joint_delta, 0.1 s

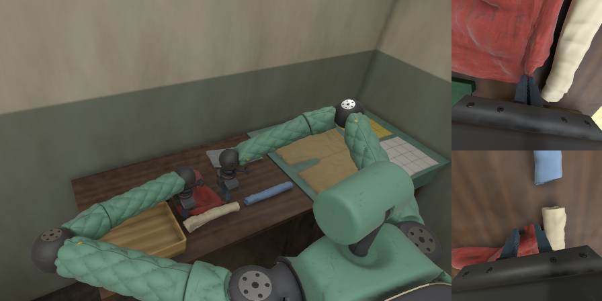R joints 106 19 -117 107 -82 65 -15, 681 68 41, 0 0 -100, -99 -15 0, 32. L joints 85 59 -96 121 82 -82 -19, 649 265 18, 0 0 -100, -99 -15 0, 3. Torso joints 586. Camera -224 486 1073, 72 -32 -62, -35 -93 7

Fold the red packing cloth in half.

R503501504497506505495500 L500500500500500500500503
